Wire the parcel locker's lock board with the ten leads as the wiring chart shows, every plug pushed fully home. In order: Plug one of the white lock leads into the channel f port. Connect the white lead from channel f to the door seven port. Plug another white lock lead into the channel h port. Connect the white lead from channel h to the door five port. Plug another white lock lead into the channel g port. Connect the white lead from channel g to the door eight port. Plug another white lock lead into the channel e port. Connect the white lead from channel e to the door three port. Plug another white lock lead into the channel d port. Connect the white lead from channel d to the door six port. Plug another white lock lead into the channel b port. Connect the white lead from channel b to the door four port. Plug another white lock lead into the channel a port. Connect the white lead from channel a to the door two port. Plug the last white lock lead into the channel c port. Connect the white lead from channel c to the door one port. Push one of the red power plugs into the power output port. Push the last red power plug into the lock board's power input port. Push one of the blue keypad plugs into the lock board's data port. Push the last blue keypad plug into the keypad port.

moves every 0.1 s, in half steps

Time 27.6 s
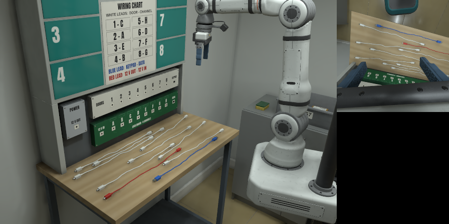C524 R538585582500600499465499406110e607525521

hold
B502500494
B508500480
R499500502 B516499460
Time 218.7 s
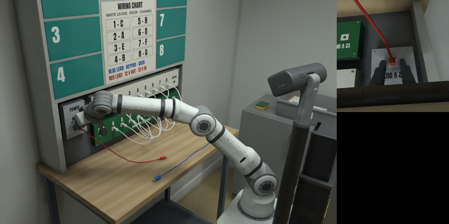C524 R409643533444567548435500424028e532625516

R551444473500514500500
R576442469498524499500
R596450471498534499500
R603464476498538499500
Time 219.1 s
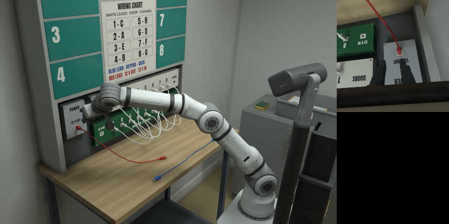C524 R424631528451568555425500434028e539619512

R606484481499542497500
R612496487499542497500
R613514492496542499500
R614524499496542499500
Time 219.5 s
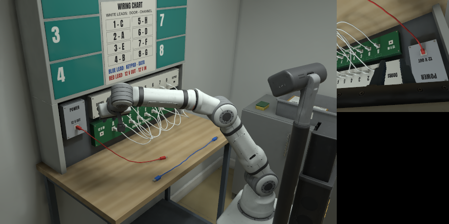C524 R442630525466568565411500454028e551611510

R613532504496542499500
R609538508497540497500
R606546511494540498500
R602552516494542498500
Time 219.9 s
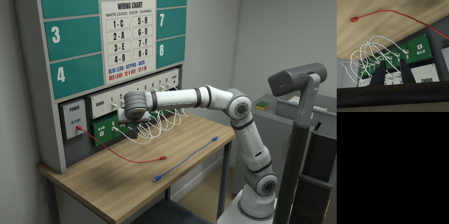C524 R465636526485570570402499480028e563605512

R597556525496542499500
R593560530496542499500
R589566537496542499500
R583570543496542499500
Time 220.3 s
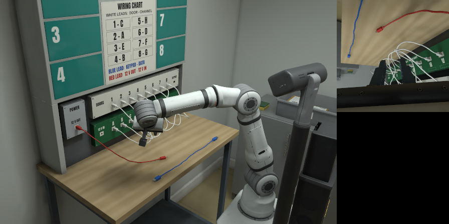C524 R486649532508572569401499512028e571602515

R575574547496540501500
R567574546496540501500
R554574541496540501500
R539574534498542499500
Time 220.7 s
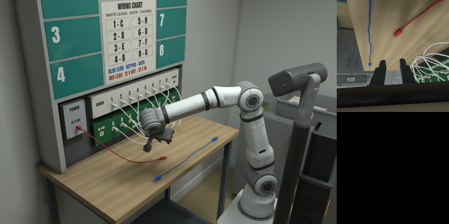C524 R499662541524573564407499536028e573601519

R521568526498540499500
R504562520498540499500
R483552518499538502500
R470544515499536502500
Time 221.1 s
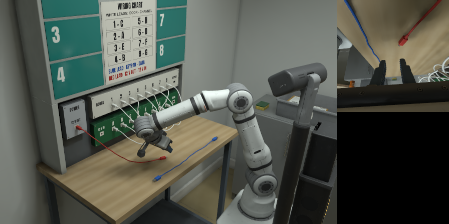C524 R501677546543574552423500563028e564604521

R466532514500528500500
R473520512500522500500
R485508507
R495502502
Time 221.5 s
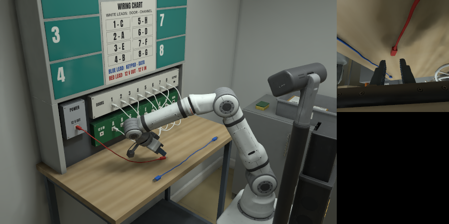C524 R496682549550574545434500575028e554609523

hold
hold
R504516506
R509534511498498499500
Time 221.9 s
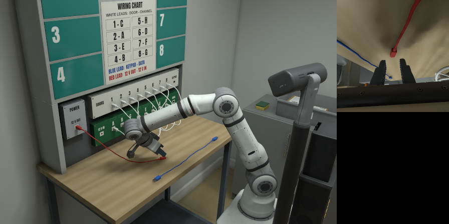C524 R496684549550574545434500575028e554609523

R509540511
R504532506
R501518503
hold
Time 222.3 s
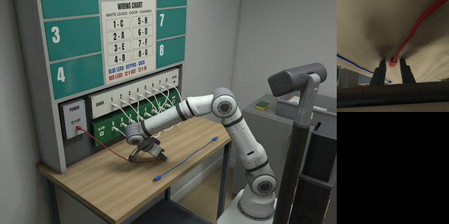C524 R497689551550574545433500574028e552609524

R500500500
R501500498500500500472
hold
hold
hold
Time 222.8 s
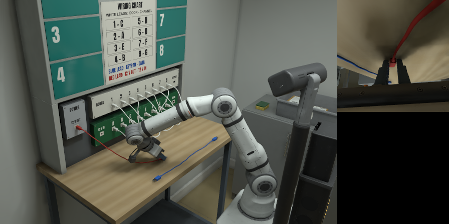C524 R497689550550574545433500574012e552609524

hold
hold
hold
hold
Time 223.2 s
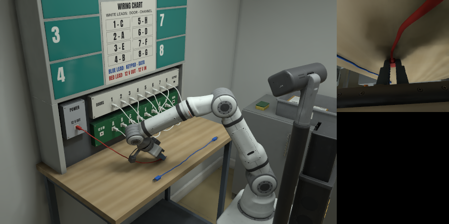C524 R497689550550574545433500574011e552609524

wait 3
R503476497500498500500
R508450490500492500500
R520426471500480500500
R528418455500470500500
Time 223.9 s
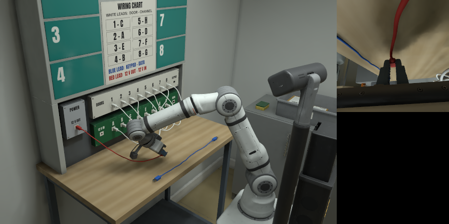C524 R499681548547574547429501570011e558606522

R526420448502462501500
R519430451501460498500
R504442457501460498500
R489452463501460498500
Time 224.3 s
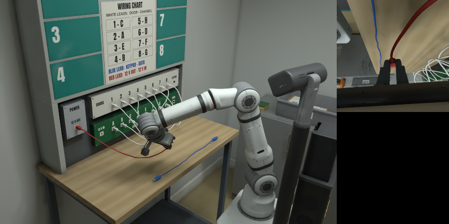C524 R502667538532574559412500548011e572601519

R477464469500460500500
R467474474500458500500
R460480480500458500500
R455486485500458500500
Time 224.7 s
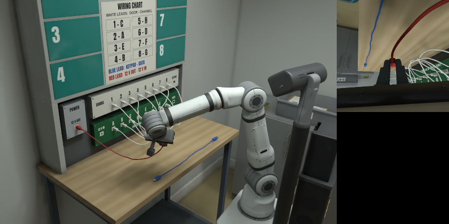C524 R497661533514574566402500521011e576600517

R449492487500460500500
R446498490500460500500
R442504495500458500500
R439510500500458500500
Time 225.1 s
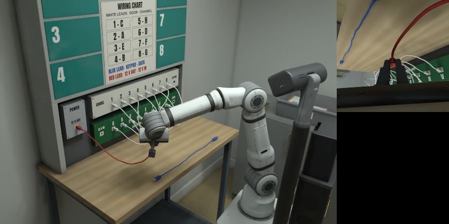C524 R486660531496574567400501492011e576600516

R437512504499458502500
R434514509499458502500
R430512519499458502500
R424510525502458501500
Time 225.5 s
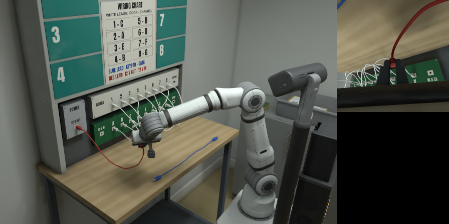C524 R472663532476574563407501464011e574601517

R419506532502458501500
R418506537499458502500
R414504547499458502500
R411502552499460502500
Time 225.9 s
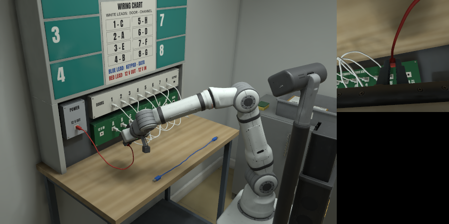C524 R458664538461574555419500442011e569602519

R409502558500464500500
R412500559500470500500
R429500552499482502500
R450500540
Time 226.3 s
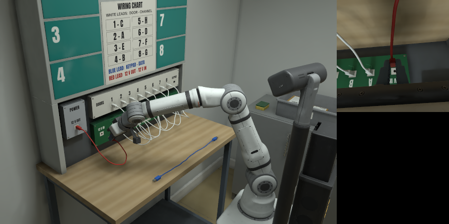C524 R439664550449574544435500424011e560606524

R476500521
R490498509
R500498500
hold
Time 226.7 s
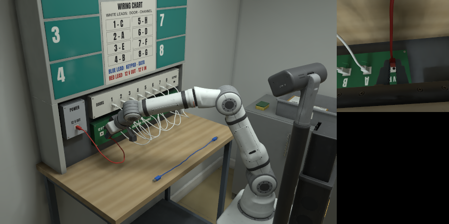C524 R435664553448574543435500424011e557607525

hold
hold
R490496509502498501500
R479494518504498501500
